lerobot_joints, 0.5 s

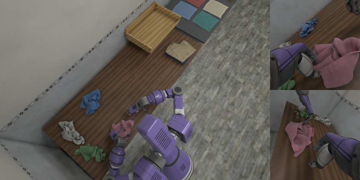R joints 91 63 -74 123 73 -53 5, 441 -133 119, 0 -1 -100, 57 82 0, 40, tips 15 19 124, 21 74 125, 4 75 125, -12 75 122. L joints 59 43 -48 131 30 -93 53, 429 118 78, -9 1 -100, -99 15 9, 40, tips 15 -19 124, 21 -74 126, 4 -74 126, -12 -74 121. Torso joints 423. Base. Camera 193 205 1583, 24 -33 -91, -79 -61 2
{"right_j1.pos": 91.1, "right_j2.pos": 63.0, "right_j3.pos": -74.5, "right_j4.pos": 123.5, "right_j5.pos": 73.3, "right_j6.pos": -53.3, "right_j7.pos": 4.7, "right_grip.pos": 42, "right_thumb_x.pos": 14.5, "right_thumb_y.pos": 19.1, "right_thumb_z.pos": 124.2, "right_index_x.pos": 21.0, "right_index_y.pos": 73.8, "right_index_z.pos": 125.1, "right_middle_x.pos": 3.8, "right_middle_y.pos": 74.6, "right_middle_z.pos": 125.1, "right_ring_x.pos": -12.5, "right_ring_y.pos": 74.9, "right_ring_z.pos": 121.7, "left_j1.pos": 59.5, "left_j2.pos": 42.6, "left_j3.pos": -47.7, "left_j4.pos": 131.3, "left_j5.pos": 30.4, "left_j6.pos": -93.1, "left_j7.pos": 52.6, "left_grip.pos": 41, "left_thumb_x.pos": 15.0, "left_thumb_y.pos": -19.4, "left_thumb_z.pos": 124.2, "left_index_x.pos": 21.0, "left_index_y.pos": -74.0, "left_index_z.pos": 125.7, "left_middle_x.pos": 4.0, "left_middle_y.pos": -74.1, "left_middle_z.pos": 125.5, "left_ring_x.pos": -12.2, "left_ring_y.pos": -74.4, "left_ring_z.pos": 121.3, "t1.pos": 423.0, "forward.pos": 0.0, "left.pos": 0.0, "turn_left.pos": 0.0}

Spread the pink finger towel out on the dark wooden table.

{"right_j1.pos": 91.1, "right_j2.pos": 63.0, "right_j3.pos": -74.5, "right_j4.pos": 123.4, "right_j5.pos": 73.3, "right_j6.pos": -53.3, "right_j7.pos": 4.7, "right_grip.pos": 42, "right_thumb_x.pos": 14.6, "right_thumb_y.pos": 18.9, "right_thumb_z.pos": 124.3, "right_index_x.pos": 20.9, "right_index_y.pos": 73.9, "right_index_z.pos": 125.1, "right_middle_x.pos": 3.8, "right_middle_y.pos": 74.7, "right_middle_z.pos": 125.1, "right_ring_x.pos": -12.5, "right_ring_y.pos": 75.0, "right_ring_z.pos": 121.7, "left_j1.pos": 52.5, "left_j2.pos": 53.6, "left_j3.pos": -43.5, "left_j4.pos": 133.1, "left_j5.pos": 37.0, "left_j6.pos": -69.6, "left_j7.pos": 40.5, "left_grip.pos": 51, "left_thumb_x.pos": 15.0, "left_thumb_y.pos": -14.5, "left_thumb_z.pos": 124.2, "left_index_x.pos": 21.0, "left_index_y.pos": -78.9, "left_index_z.pos": 125.7, "left_middle_x.pos": 4.1, "left_middle_y.pos": -79.1, "left_middle_z.pos": 125.5, "left_ring_x.pos": -12.2, "left_ring_y.pos": -80.1, "left_ring_z.pos": 121.3, "t1.pos": 423.0, "forward.pos": -0.1, "left.pos": 0.1, "turn_left.pos": 0.0}
